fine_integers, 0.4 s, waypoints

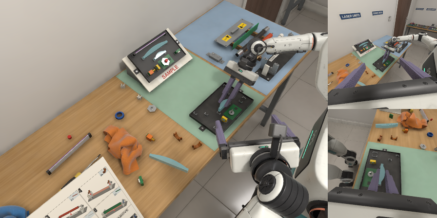R 453 -230 51, 11 59 -80, 98 -19 0, 19. L 307 74 390, 44 -75 -50, -82 -56 13, 128. Base. Camera 267 499 963, 34 -49 -80, -84 -54 -2
45301,-23009,5127,-20391,-16887,-6827,1883,30696,7437,39044,20897,-10002,11100,12800,0,0,0

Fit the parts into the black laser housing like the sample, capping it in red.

45277,-23037,4469,-20717,-17309,-6235,1296,30692,7437,39049,20897,-10002,11099,12800,12,0,0
